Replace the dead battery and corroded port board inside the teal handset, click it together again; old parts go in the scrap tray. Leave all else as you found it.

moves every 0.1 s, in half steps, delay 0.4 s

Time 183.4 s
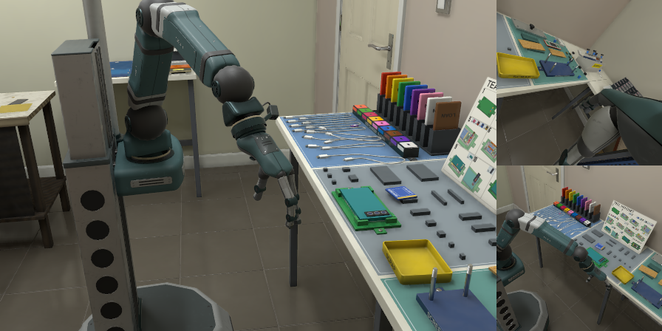C523 R507605447499600500552500415096t515488623i521606624m504606625e446528542

hold
R500496500
R500488500e500488500
R500476500e500476500
R500464500e500464500
R500456500e500458500
R500446500e498454502
R500448500e498454502
R500454500e500456500
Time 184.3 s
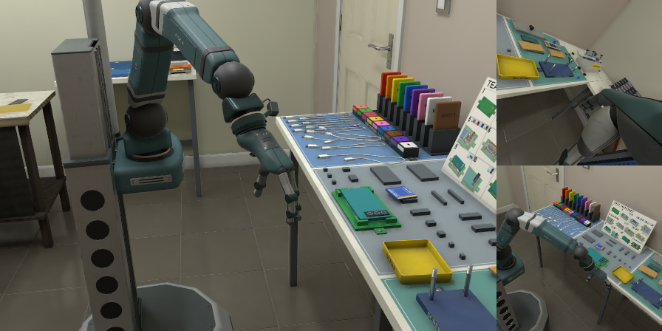C523 R507603447499600500552500415096t515488623i521606624m504606625e446526542

R500458500e500456500
R500458500e500456500
R500456500e500456500
R500454500e500456500
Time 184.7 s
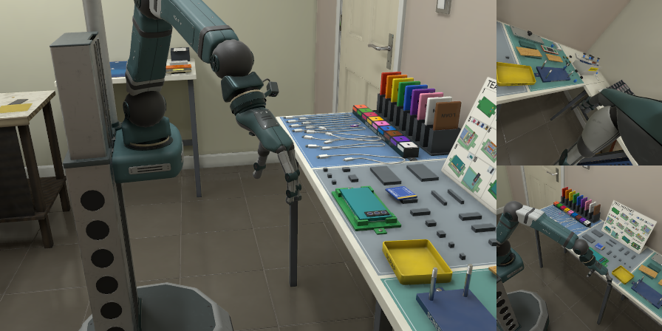C523 R507592447499600500552500415096t515488623i521606624m504606625e445516543

R500454500e500456500
R500456500e500456500
R500456500e500456500
R500458500e500456500
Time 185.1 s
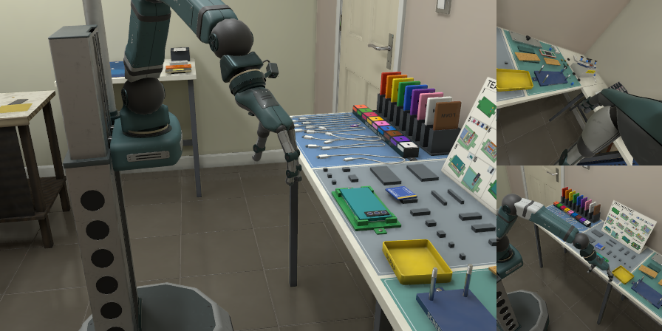C523 R507583447499600500552500415096t515488623i521606624m504606625e446507543

R500460500e500456500
R500458500e500456500
R500456500e500456500
R500456500e500456500
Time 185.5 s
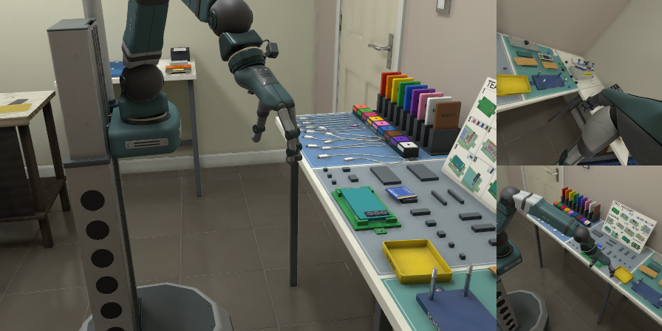C523 R507574447499600500552500415096t515488623i521606624m504606625e445498543

R500458500e500456500
R500464500e500456498
R500474500e502464498
hold
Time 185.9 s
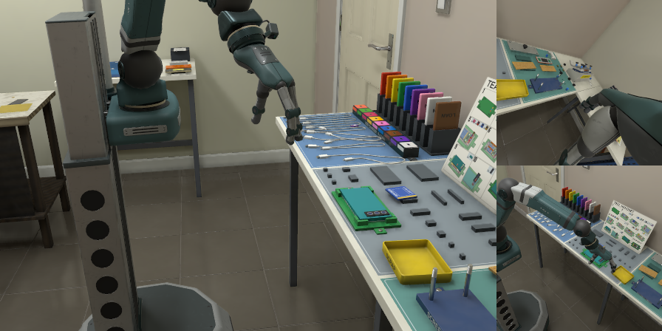C523 R507565446499600500552500415096t515488623i521606624m504606625e446489543

hold
hold
hold
hold
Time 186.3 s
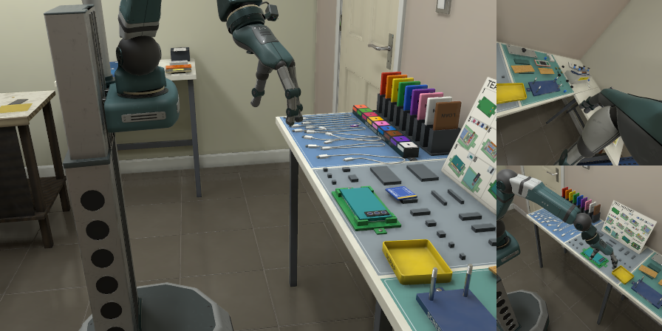C523 R507558446499600500552500415096t515488623i521606624m504606625e446480542

R493506509
R487516519500502500500
R479528532
R473538541502504498500
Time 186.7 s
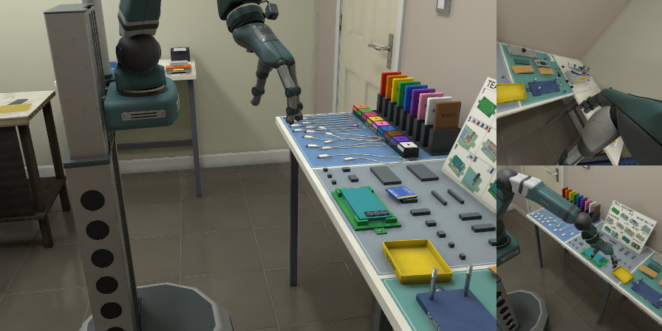C523 R507558447499600500552500415096t515488623i521606624m504606625e446480542

R466550551502504498500
R461558557502504498500
R458560560502504498500
R460558560502504498500
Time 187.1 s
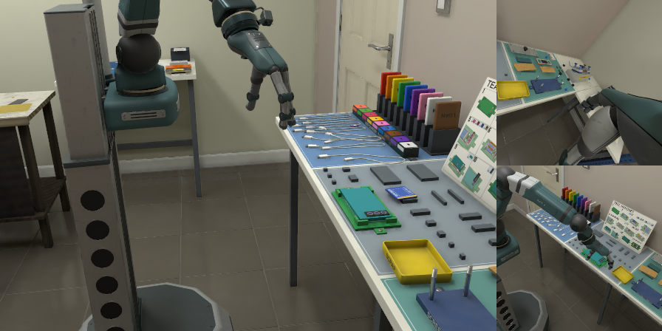C523 R504562451500600500551500414096t515488623i521606624m504606625e444479545

R465552553502504500500
R469544544502504500500
R477532532
R486520523
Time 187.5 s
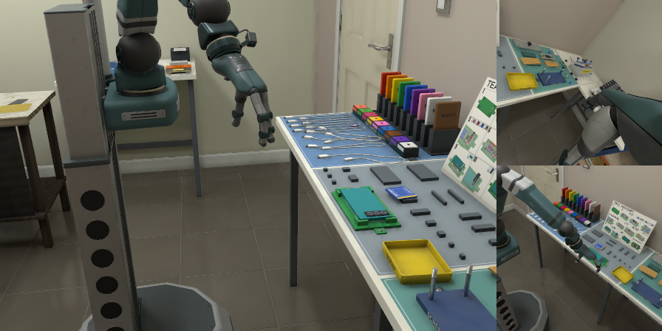C523 R496574463502600500548499412096t515488623i521606624m504606625e441475550

R494510511
hold
hold
hold
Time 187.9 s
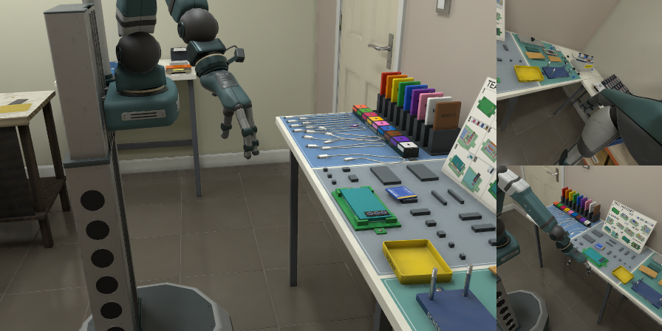C523 R490582471503600501546500411096t515488623i521606624m504606625e438474554

B500500501
B500500505
B500500511
B501500518
B501500524
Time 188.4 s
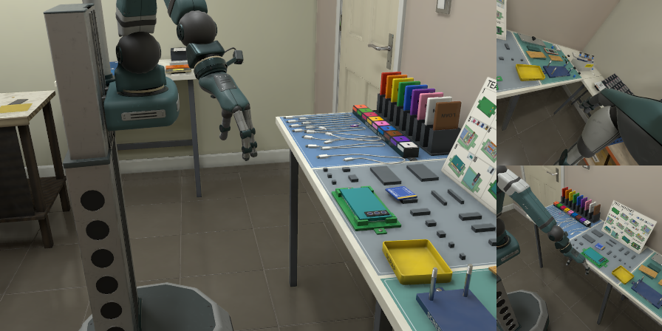C523 R490583472502600501546500411096t515488623i521606624m504606625e438474554

B501500530
B501500535
B502500540
R500500502 B502500545
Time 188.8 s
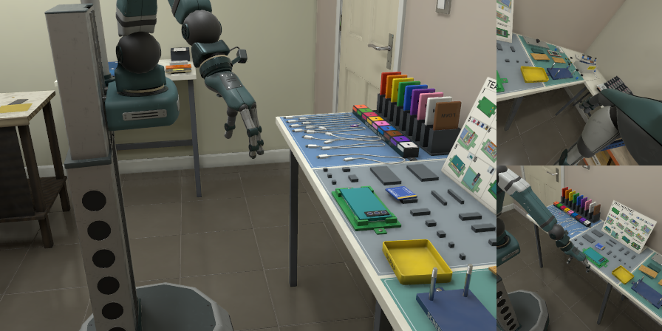C523 R494583475502600501549500413096t515488623i521606624m504606625e439474555

B502500551
B502500556
B502500561
R502500502 B502500565
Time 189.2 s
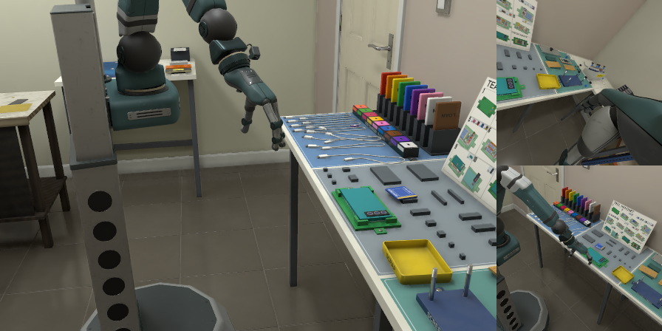C523 R504583484502600502558500419096t515488623i521606624m504606625e441474558

B502500570
B502500573
R500500500500500500500 B503500576
B503500579
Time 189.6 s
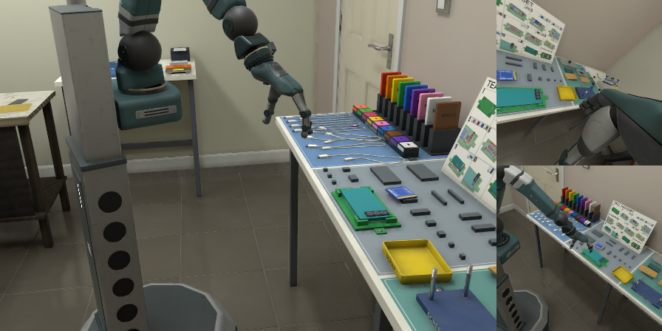C523 R519583502502600502571500429096t515488623i521606624m504606625e444474563

B503500582
B503500585
B503500587
R500500502 B503500588
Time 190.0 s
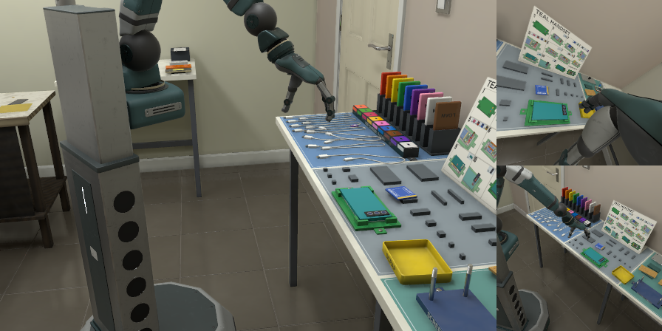C523 R533583527501600502584500446096t515488623i521606624m504606625e447474571

B503500589
B504500591
B503500591
B503500590
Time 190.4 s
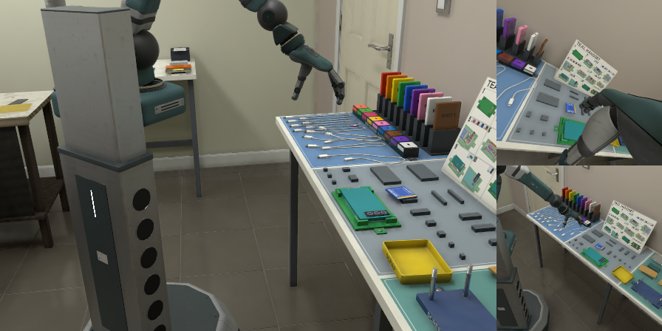C523 R542583559501600503595500468096t515488623i521606624m504606625e449474581

B503500590
B504500590
B503500589
B503500587
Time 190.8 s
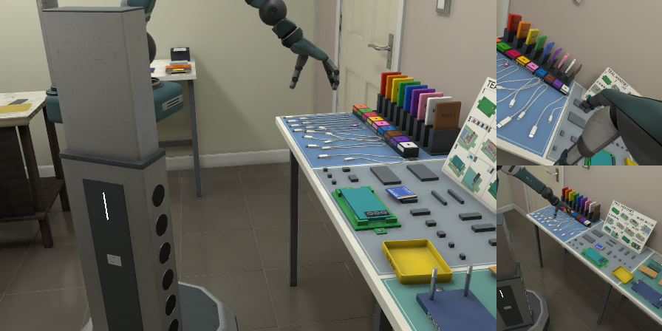C523 R544583594500600503600500494096t515488623i521606624m504606625e447474591

B503500584
B503500582
B503500579
B503500576
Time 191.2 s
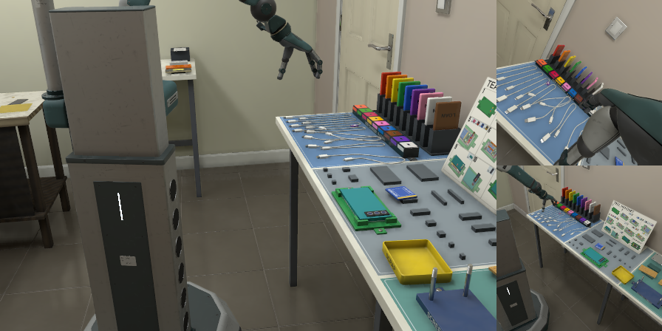C523 R536583628499600503598500519096t515488623i521606624m504606625e443474601

B503500572
B503500568
B503500564
B502500560
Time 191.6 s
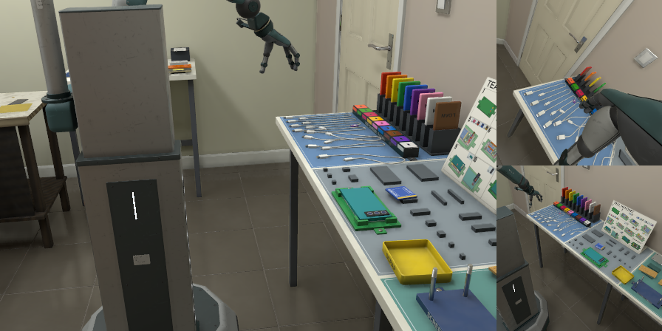C523 R521583656499600503591500542096t515488623i521606624m504606625e438474608

R500498500 B502500555
B502500550
B502500544
B501500539
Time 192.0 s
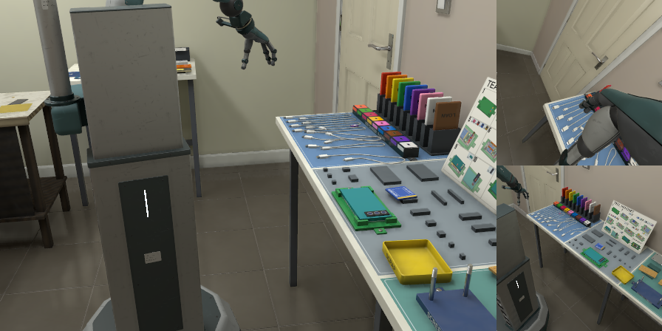C523 R505583677498600502581500558096t515488623i521606624m504606625e432474614

R502500500 B501500534
B501500528
B501500522
B501500516
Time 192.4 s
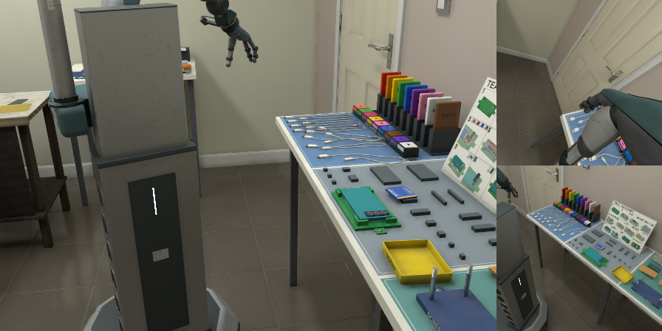C523 R490583689498600502572500569096t515488623i521606624m504606625e426474616

R500500498 B501500510
B500500504
B495500496
B487500487
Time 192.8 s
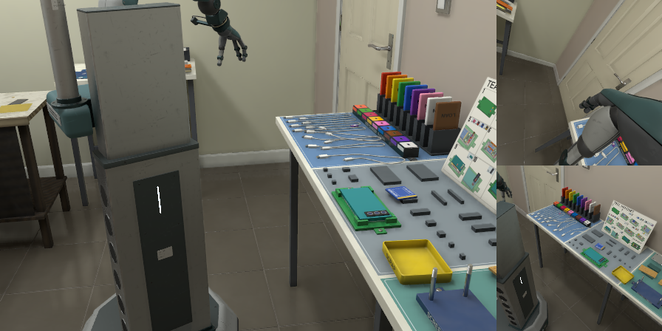C523 R482583695498600502567500574096t515488623i521606624m504606625e423474618

B477500477
R504500497 B468501467
R504500497 B460502458
R502500498500502500500 B452502450
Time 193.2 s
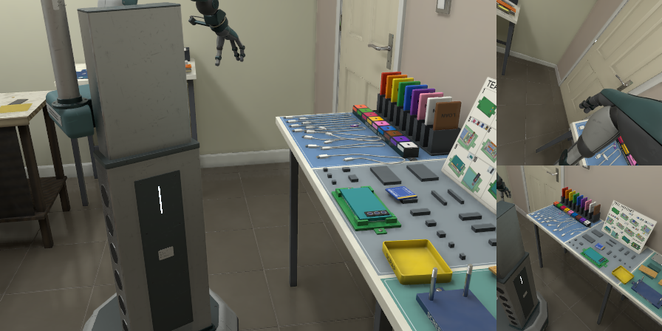C523 R482583695498600502566500575096t515488623i521606624m504606625e423474618

B445503446
B439503440
R502498498 B434504436
B430504433
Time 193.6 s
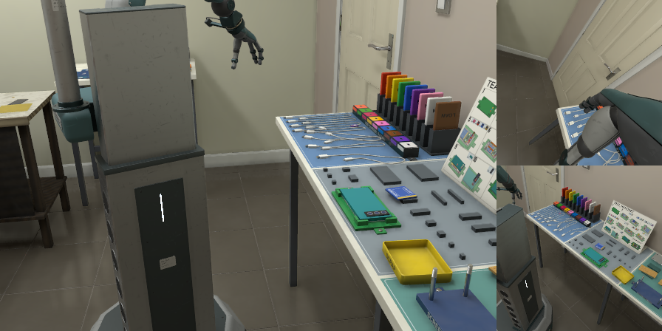C523 R500583675498600502573500568096t515488623i521606624m504606625e432474606

B428505429
B427505428
B427505429
B428505432
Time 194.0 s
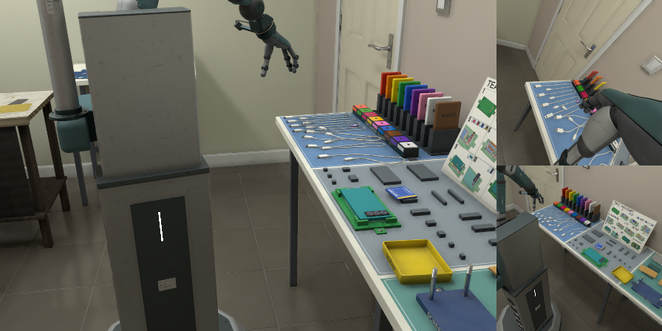C523 R526583635498600502584500554096t515488623i521606624m504606625e447474581

B432505434
B436504438
B441504444
B446503450
